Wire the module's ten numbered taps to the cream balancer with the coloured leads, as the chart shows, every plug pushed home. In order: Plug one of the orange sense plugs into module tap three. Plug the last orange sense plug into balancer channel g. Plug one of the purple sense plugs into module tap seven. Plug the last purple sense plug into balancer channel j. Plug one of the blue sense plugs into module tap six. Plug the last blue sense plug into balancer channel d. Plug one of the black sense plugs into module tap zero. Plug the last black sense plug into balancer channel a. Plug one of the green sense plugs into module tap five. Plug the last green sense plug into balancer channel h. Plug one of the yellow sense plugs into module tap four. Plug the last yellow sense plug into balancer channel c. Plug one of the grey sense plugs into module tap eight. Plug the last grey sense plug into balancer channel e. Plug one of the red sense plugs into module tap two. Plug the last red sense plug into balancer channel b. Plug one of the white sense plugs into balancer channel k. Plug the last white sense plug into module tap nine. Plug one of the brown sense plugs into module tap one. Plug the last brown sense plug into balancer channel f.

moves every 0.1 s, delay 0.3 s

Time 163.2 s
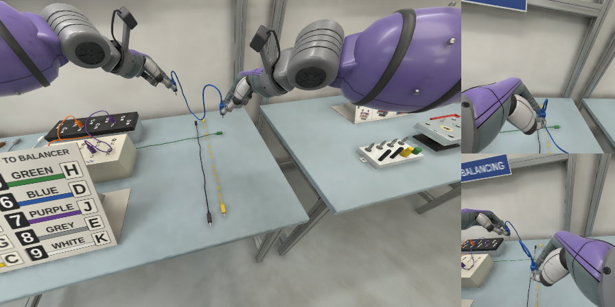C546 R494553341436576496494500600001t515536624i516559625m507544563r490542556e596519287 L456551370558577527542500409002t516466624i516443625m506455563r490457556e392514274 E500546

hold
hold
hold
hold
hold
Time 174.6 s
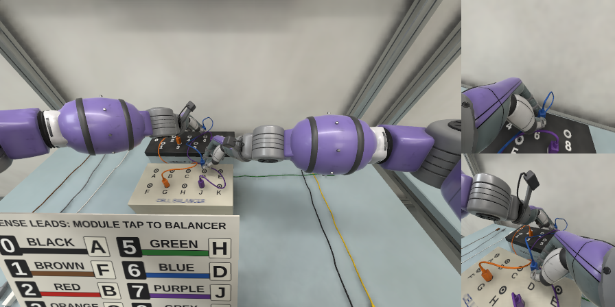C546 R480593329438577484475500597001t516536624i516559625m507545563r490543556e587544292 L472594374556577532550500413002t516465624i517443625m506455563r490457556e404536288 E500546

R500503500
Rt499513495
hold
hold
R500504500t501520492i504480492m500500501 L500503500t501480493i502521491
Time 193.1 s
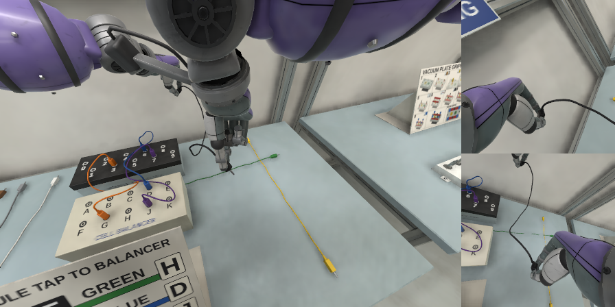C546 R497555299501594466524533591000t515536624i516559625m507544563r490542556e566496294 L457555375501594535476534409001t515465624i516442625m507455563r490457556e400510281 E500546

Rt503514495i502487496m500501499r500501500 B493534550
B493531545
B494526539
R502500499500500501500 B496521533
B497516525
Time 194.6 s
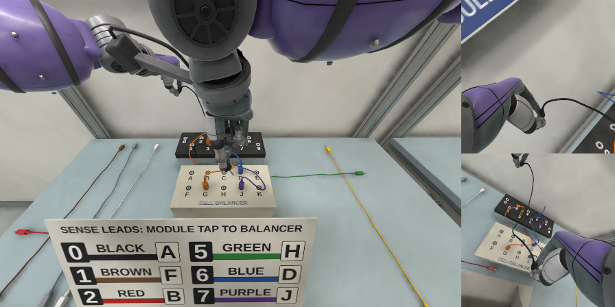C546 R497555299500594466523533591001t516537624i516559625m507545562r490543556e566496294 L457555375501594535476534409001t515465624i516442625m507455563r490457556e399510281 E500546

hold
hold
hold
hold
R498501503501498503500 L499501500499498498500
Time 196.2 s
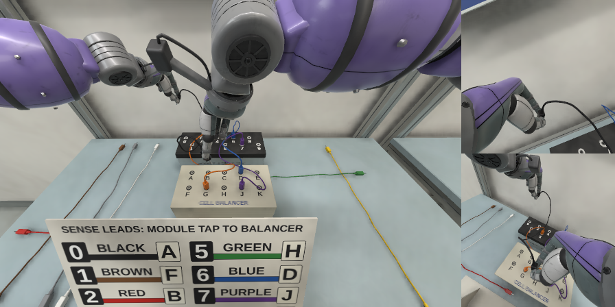C546 R485561312474592471487527595001t516537624i516559625m507545562r490543556e577513297 L455562374527592529513526404001t515465624i516442625m507455563r490457556e395519279 E500546

R485510518504489515500 L496511498496489485500
R484509519504489516500 L497510498496489485500
R484510519504490516500 L496511498496489486500
R486513518504491515500 L496513498496490487500
R490520513503493511500 L497521498497492490500
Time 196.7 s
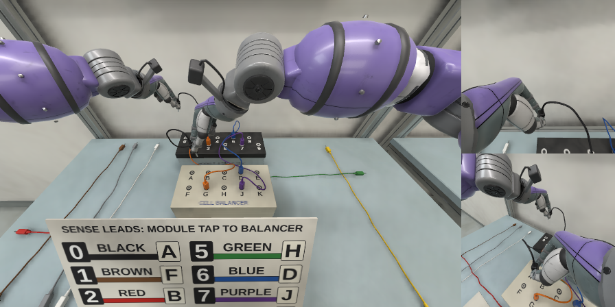C546 R477565320458586470464515592001t516537624i516559625m507545562r490543556e580524297 L453566373543585530535514407001t515465624i516442625m507455563r490457556e393522278 E500546

R493528508502496507500e498521500 L499529498498495493500
R497535503 L500536499e501515502
R499538501500500501500 L499537500e502515502
R500531500 L500531500e503513503
R500522500 L500522500
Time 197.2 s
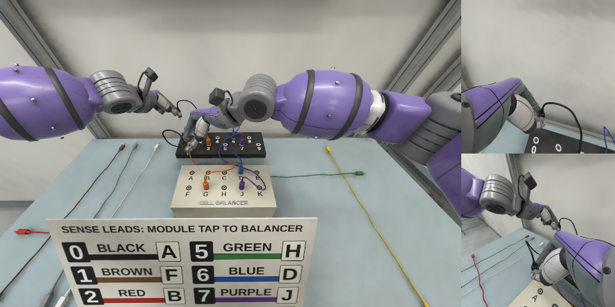C546 R470575328445577468449500586001t516537624i516559625m507545562r490543556e580539297 L453577372555577532551500414001t515465624i516442625m507455563r490457556e392530277 E500546

R501511500500500500500 L500511500
hold
hold
R500500500
R500502500 L500502500
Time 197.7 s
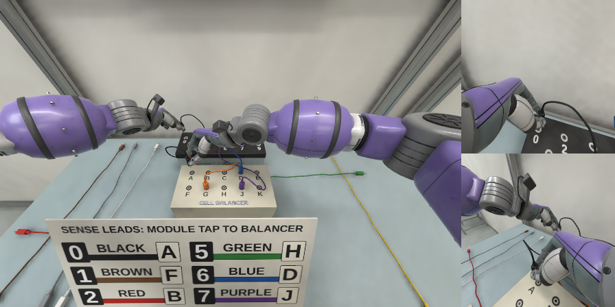C546 R470587328445577468449500586001t516537624i516559625m507545562r490543556e579544297 L452589372555577532551500414001t515465624i516442625m507455563r490457556e393534278 E500546

R499508500 L501508500
R499514501 L501514500
R500515501 L501515500
R500512500 L500511500
R500509500 L500508500
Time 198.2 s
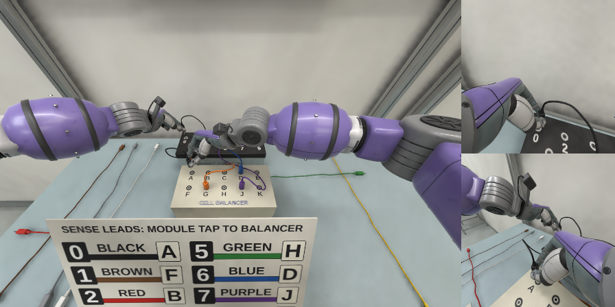C546 R470589328445577467449500586001t516537624i516559625m507545562r490543556e579545297 L453591372555577532551500414001t515465624i516442625m507455563r490457556e393535278 E500546

R500506500 L500506500
R500505500 L500506500
R500505500 L500506499
Lt503485496i503515495
Lt503482494i503518493
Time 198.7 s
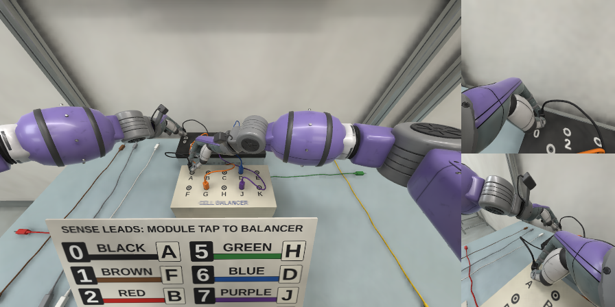C546 R470594328444577468449500586001t516537624i516559625m507545562r490543556e579548296 L453596372555577533551500414001t515465624i516442625m507455563r490457556e394538278 E500546

Lt503479492i504521491
Lt503477490i504524489
Rt500515495i503482493m500500501 Lt504473488i506528487
Rt501524490i505474488 Lt504472487i506529485
R500503499t502525489i505473487
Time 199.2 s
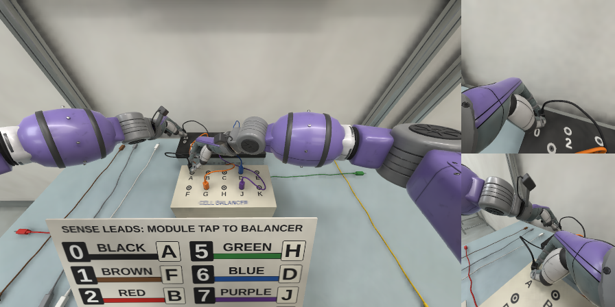C546 R470594329444576468449500586001t516537624i516559625m507545562r490543556e579548296 L453596372555577533551500414000t516464624i516442625m507455563r490457556e394539278 E500546

R500504499t502526489i505473487
R500506499
R501506499
R500505500
R500504500
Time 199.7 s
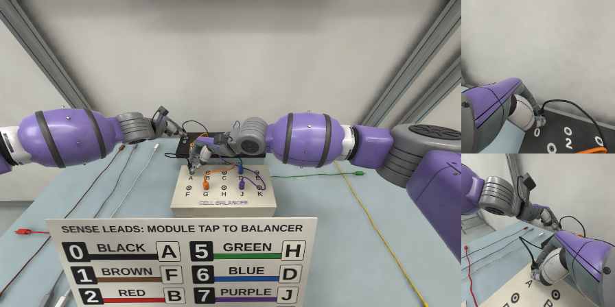C546 R470595328444576468449499586000t516537624i517558625m507545563r490543556e578549296 L453596372555577533551500414000t516464624i516442625m507455563r490457556e394539278 E500546

hold
hold
hold
R500503500 L500504500t503473488i506528486
L501506500
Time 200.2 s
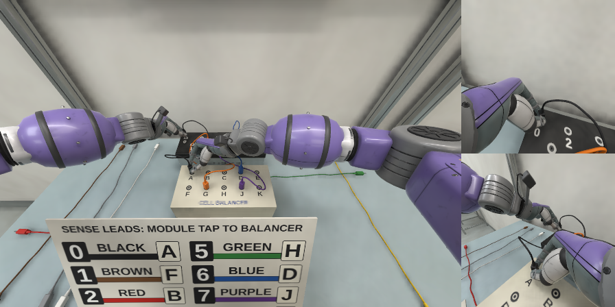C546 R470596328444576468449500586000t516537624i517558625m507545563r490543556e578549296 L452596372555577533551500414000t516464624i516442625m507455563r490457556e394539279 E500546

R501504499 L501508498
R501506498 L502508498
R500506499 L502506499t503474489i506527487
R498506500 L502506501
R498506501 L500506501
R500506502 L499506500
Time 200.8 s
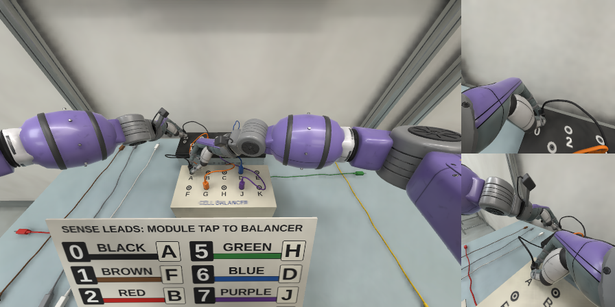C546 R470596328444576468449499586000t516537624i517559625m507545563r490543556e579549296 L453597372555576533551501414000t516464624i516442625m507455563r490457556e394540278 E500546

R501507502 L498507499
R502507501 L499508498
R501509499 L500510498
R500511498 L501512499
R500514499 L501515499e503503503
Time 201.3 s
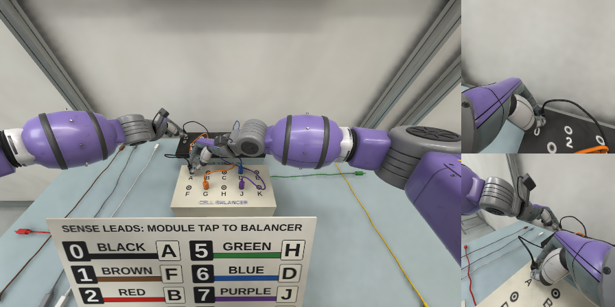C546 R470596329444576468449499586000t517537624i517558625m507545563r490543556e578550296 L452598372555576533551501414000t516464624i516442625m507455563r490457556e394540279 E500546

R500515500 L501517499
R500512500 L501514499t500475489i505527487
Rt502527488 Lt501474488
hold
hold
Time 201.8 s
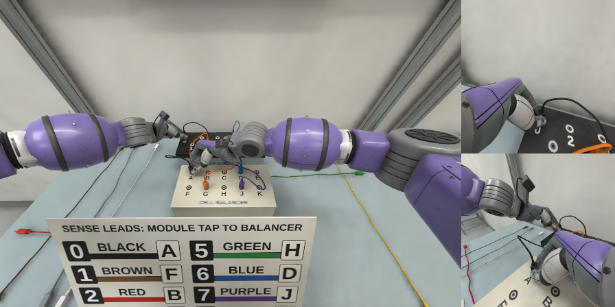C546 R470597329443576468449499586000t517537624i517558625m507545563r490543556e578551296 L452599373556576534551501414000t517464624i516442625m507455563r490457556e394541279 E500546

R501506500 L500506500
R501501500t500520492i502480492 L499500500t500481492i502521491
R501501500t500507498i500493498 L499500500t500493498i501507498
R501501500t501499500i501500500 L500500500t500500499i499499500
Rt501499500i501501500 Lt500501500i497499500
Rt501498500i501501500 Lt500501500i498499500
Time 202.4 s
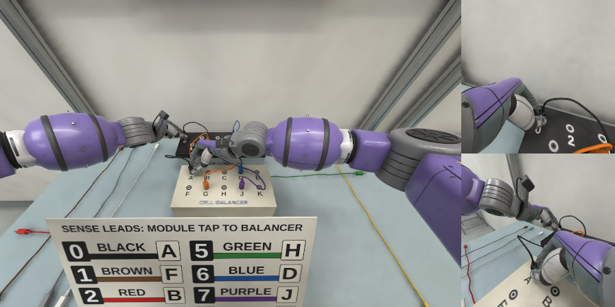C546 R470597328444576468449499586000t517537624i516558625m507545563r490543556e579550296 L452599372556576533551500414000t518464624i519442625m507455563r490457556e394540279 E500546

Rt500498500i500501500 Lt500502500i499498499
Rt500496500i500503500 Lt500504500i499496499m500500502r500501501
Ri500503499 Lt499505500i499496499m500501505r500501505
R500501500t500497500m500500501r500499501 Li499497500m500502507r500502506
Rt499498500i499501500m500499505r500498505 Lt498502501m499501507r500502506
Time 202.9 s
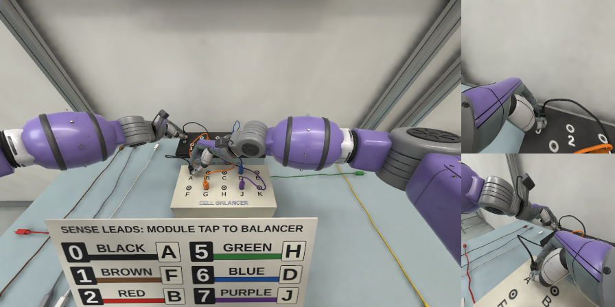C546 R470597328445577468449500586005t517534624i517562626m507545563r490543556e579550296 L452599372555577532551500414005t517467624i517439625m507455563r490457556e394540278 E500546

R500500500t499497500i499502500m500498507r500499505 L500500500t498502501i499498501r500501505
R502495501t499497500i499502500m500499507r500499505 L498495499i499499500m500499503
R504488502t499498500i499501500m499500505r500499505 L496488497m500500502
R508478504t499499500r500499504 L492478495m500500502
R510470506m500500502r500499503 L490470494
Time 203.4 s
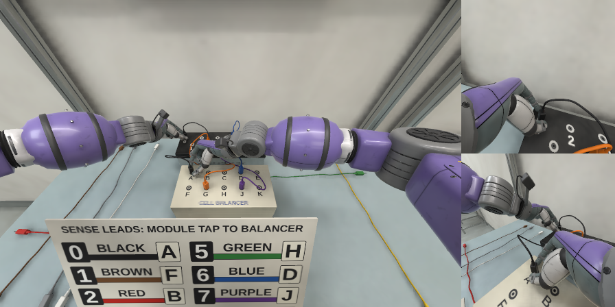C546 R470597328445577468449500586011t516529624i516566625m507543570r490542561e579550295 L452598372555577532551500414013t515472625i515433626m506457572r490460565e394539278 E500546

R510460506m500500502 L490461494e490478489
R510456506 L491456494t500502499i500498500m500500501e491476489
R515454508501501497500 L492454494e491478488
R521462510501501493500 L494463491t500502500e491484487
R530470516503503488500 L495470489e493488489
